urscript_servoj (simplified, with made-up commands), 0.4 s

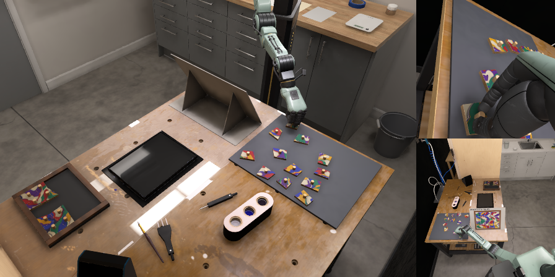R joints -119 42 52 8 -57 -13, -329 643 38, 0 0 -100, -65 76 1, 1, tips 19 40 149, 22 68 150, 8 53 88, -13 48 78. Torso joints 705. Base. Camera -390 1840 1027, 26 -67 -69, -93 -37 0
servoj([-2.0810, 0.7305, 0.9043, 0.1387, -0.9964, -0.2283])
rq_move(253)
set_thumb([0.019, 0.040, 0.149])
set_index([0.022, 0.068, 0.150])
set_middle([0.008, 0.053, 0.088])
set_ring([-0.013, 0.048, 0.078])
set_torso([0.705])
set_base([0.000, 0.000, 0.0000])

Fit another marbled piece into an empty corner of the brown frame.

servoj([-2.0810, 0.7290, 0.9876, 0.1320, -1.0773, -0.2153])
rq_move(255)
set_thumb([0.020, 0.042, 0.148])
set_index([0.022, 0.066, 0.150])
set_middle([0.008, 0.052, 0.087])
set_ring([-0.013, 0.048, 0.077])
set_base([0.000, 0.000, -0.0002])
